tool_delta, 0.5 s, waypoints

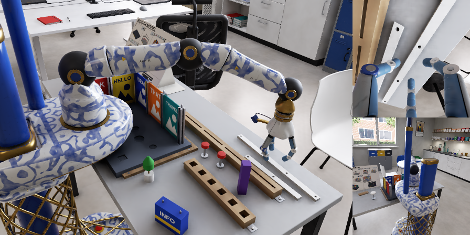R 356 695 867, 0 100 -1, 87 1 49, 55, tips 0 -35 147, 31 18 146, -30 18 147. Base. Camera 735, 1 54 84, 100 -2 0

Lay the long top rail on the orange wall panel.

R500501527499500499474t500513499i488493499m513492498 B500500500
